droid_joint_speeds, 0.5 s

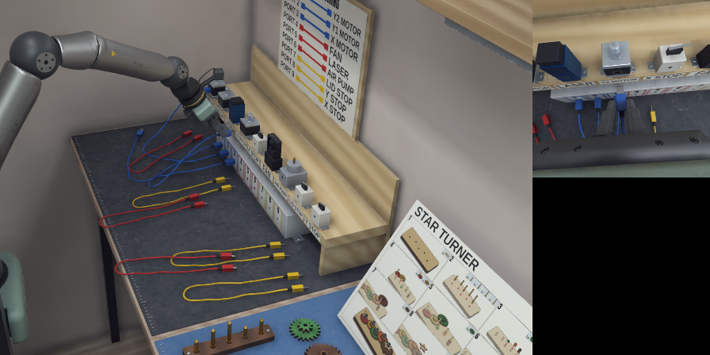R joints 63 31 -4 85 -19 32 33, 279 -647 138, 3 -57 -82, -100 -7 1, 15. Torso joints 434. Camera -1267 -195 1025, 79 -30 -54, -33 -94 4

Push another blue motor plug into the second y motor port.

[0.02, 0.03, 0.02, -0.07, 0.02, 0.03, -0.04, 1.00, 0.000]
